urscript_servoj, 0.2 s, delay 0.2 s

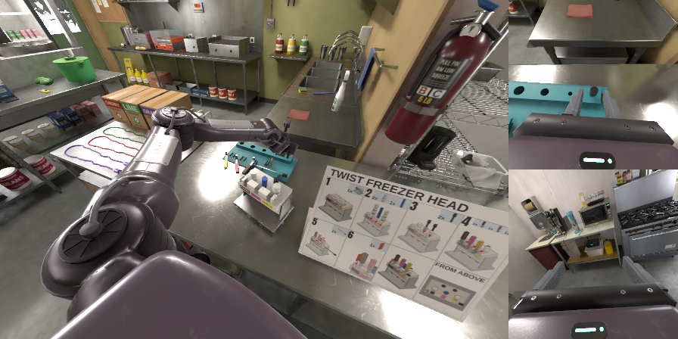R joints 160 7 52 133 77 -14 -14, 110 -656 450, 49 -83 -26, -87 -43 -24, 110. L joints 90 52 -107 80 -32 -28 -60, 725 358 117, 74 18 -64, 21 -98 -3, 37. Torso joints 788. Base. Head 40 44. Camera 118 53 613, 55 47 -69, 65 -76 0
servoj([2.7847, 0.1290, 0.9079, 2.3197, 1.3519, -0.2473, -0.2409]) # right
rq_move(0) # right
servoj([1.5636, 0.9049, -1.8619, 1.3881, -0.5659, -0.4956, -1.0546]) # left
rq_move(169) # left
set_torso([0.788])
set_base([0.000, 0.000, 0.0000])
set_head([0.7020, 0.7648])

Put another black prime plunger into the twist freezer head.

servoj([2.7838, 0.1287, 0.9086, 2.3202, 1.3515, -0.2482, -0.2406]) # right
servoj([1.5522, 0.8998, -1.8659, 1.3825, -0.5456, -0.5027, -1.0556]) # left
set_base([0.000, 0.000, 0.0001])
set_head([0.6996, 0.7647])
